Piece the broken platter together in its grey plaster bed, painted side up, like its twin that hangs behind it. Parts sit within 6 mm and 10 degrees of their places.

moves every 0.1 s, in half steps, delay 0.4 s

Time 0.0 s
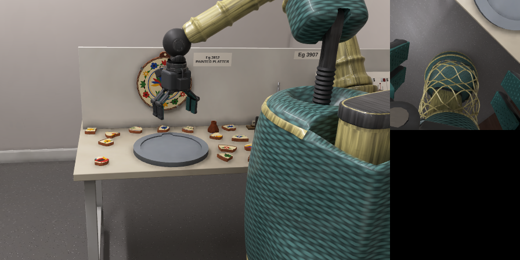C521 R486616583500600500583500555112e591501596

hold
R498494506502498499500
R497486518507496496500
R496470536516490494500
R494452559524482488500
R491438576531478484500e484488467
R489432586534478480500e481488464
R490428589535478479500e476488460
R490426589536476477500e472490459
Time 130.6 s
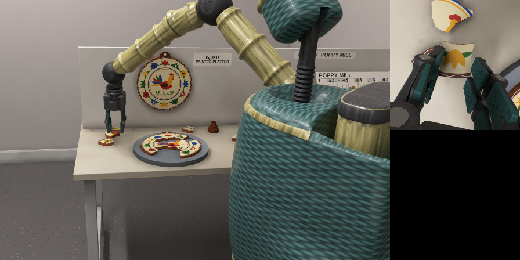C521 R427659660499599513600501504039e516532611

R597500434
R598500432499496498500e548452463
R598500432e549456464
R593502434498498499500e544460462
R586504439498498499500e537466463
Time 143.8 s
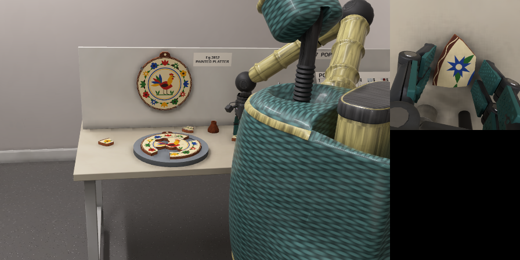C521 R554671682500600500486500599055e642539646

R498498499500500500504
hold
R501496498
R501484498
R497468497
R481450486500502500500
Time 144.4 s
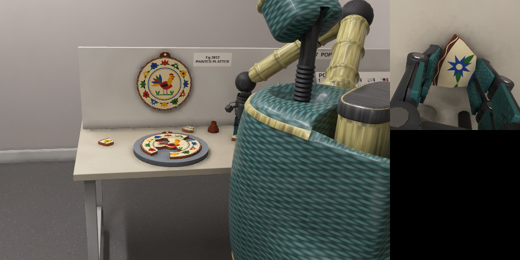C521 R554671683500600500486500599049e642540646

R460444470500504500500e483470481
R435462451501508498500e452468493
R414486437500510500500e422466505
R403498432500510500500e405466507
R401500429499510502500e399470503
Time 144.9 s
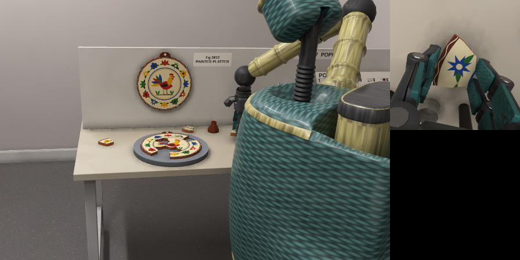C521 R551663681500600500487500599049e642536644

R403500430499512502500e399472499
R403498430498512501500e397474496
R403500430498510501500e397478490
R401500429499510502500e396480486
R401498429499512502500e397482482
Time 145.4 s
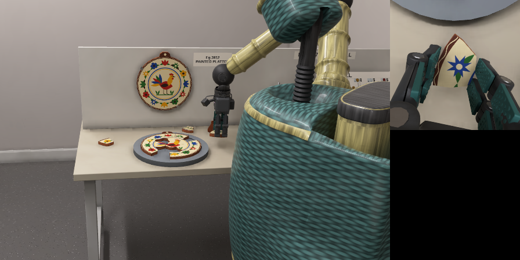C521 R527660663501600501497499600049e620526643

R403498432499512502500e398484478
R403500432499512502500e399488474
R403500432499510502500
R408500435499510502500
R417504440499510502500
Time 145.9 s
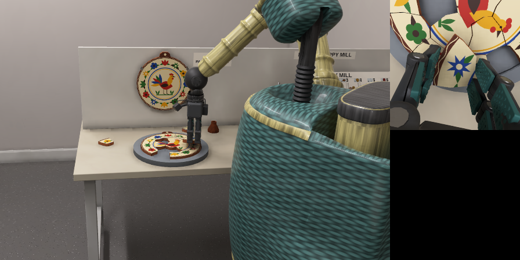C521 R500660643501600501507499600049e590519639

R445514460
R472520482498504501500e468514502
R491514495e491512510
R498504501499500502500e501504504
hold
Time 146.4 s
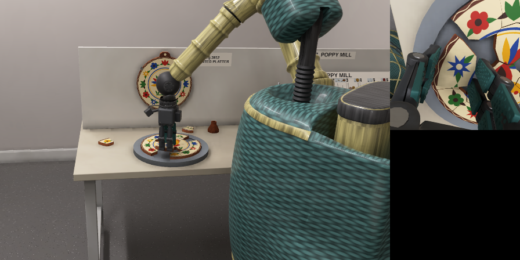C521 R476661626501600501516499599049e562516629

hold
R502502501
R504506499500502500500
R502512499
R501516498
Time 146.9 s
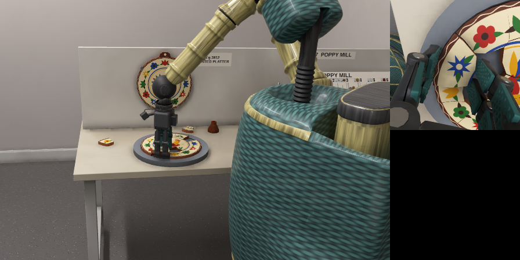C521 R474663624500600500517500598049e557519629

R500516500
R500512500
R500506500
hold
hold
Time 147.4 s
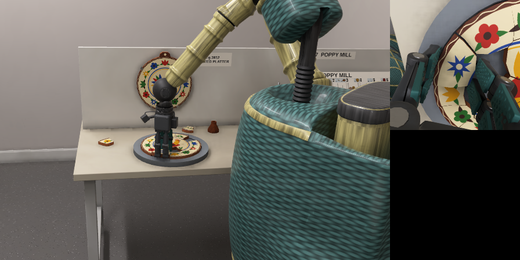C521 R475666624500600500518500598049e556519629

R500500500500500500510
R501500498500500500507
hold
R500498500
R500496500
R500486500
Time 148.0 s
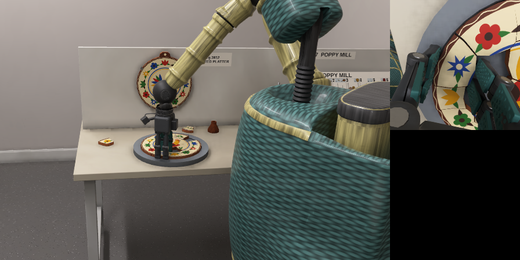C521 R475668624500600500518500598051e554520629

R503470505500502500500
R508452525500514500500
R514444547500526500503e551482502
R523458575500538500500e550488508
R530482595500550500500e537496510
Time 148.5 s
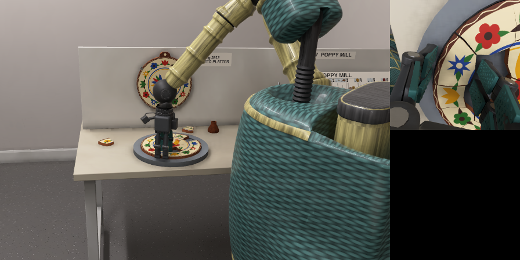C521 R475666624500600500518500598056e555519629

R533496605501556498500e524502511
R533500607501558498500e518504511
R535500607500558500500e513506512
R535500607502556501500e509506511
R532500609502556499500e505510512
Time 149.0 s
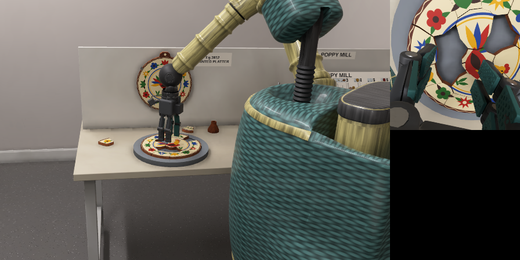C521 R480656641500600500546500589059e567516630

R533500607501558498500
R533504607500558500500
R532508602502554501500
R526528584502544499500
R518546561502532499500e478532527
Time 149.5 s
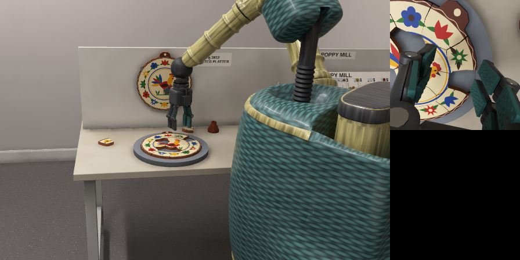C521 R489655671500600500586500551059e572518634

R509546534502518499500
R505536514
R500518500502502501500
hold
hold
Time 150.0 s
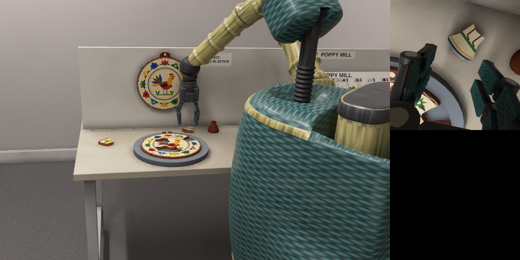C521 R496661696500600499600500508059e569525641

hold
R497508497
R497514497
R496516499
R498514499
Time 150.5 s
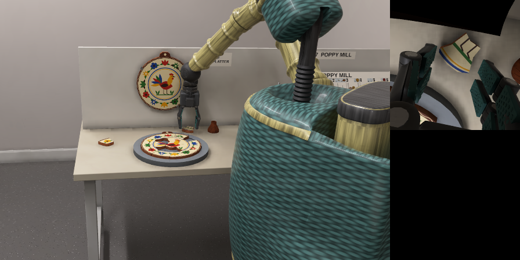C521 R497666697500600500600500504059e567527642

hold
R501502498500500500483
hold
hold
R500500500
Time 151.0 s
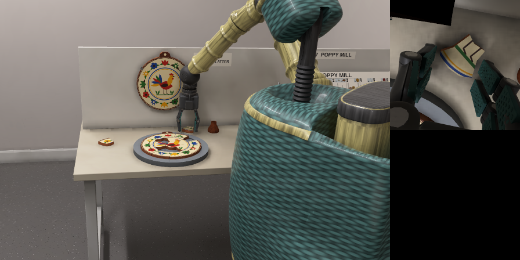C521 R496670697500600500600500504059e565529643

hold
R500500500500500500492
hold
hold
R498498499
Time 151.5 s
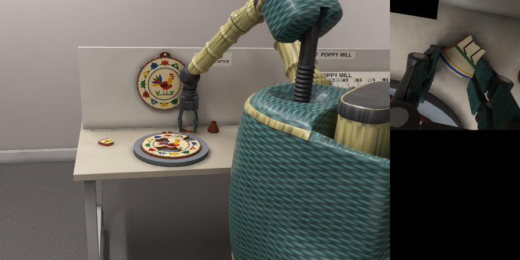C521 R497670697500600500600500504048e565529643

R498482499
R500464494500498500500
R496452463500490500500
R488452430500480500500e518460466
R484468402501472498500e511460461
R481488383500466500500e502464463
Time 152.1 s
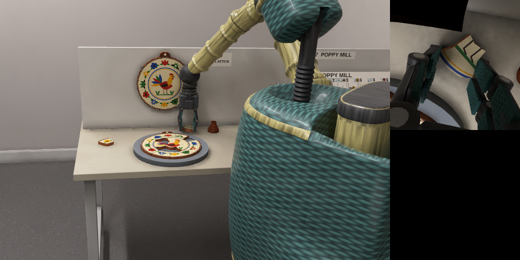C521 R496668697500600500600500504048e565528643

R479500374498462499500e494468463
R481500374498462499500e491472464
R481500374498462499500e489474464
R479498374498464499500e487476465
R480500376498464499500e484480467
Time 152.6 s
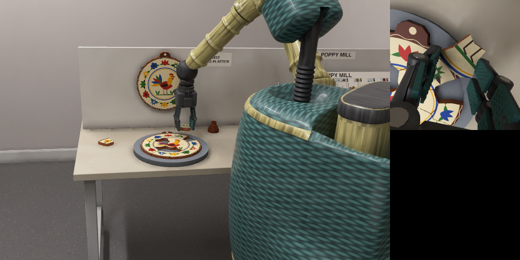C521 R493660673500600501596500529048e568518633

R481502389500466500500e482484468
R486508422498478501500e482494483
R493516457498488501500e483502495
R498514485
R499504498
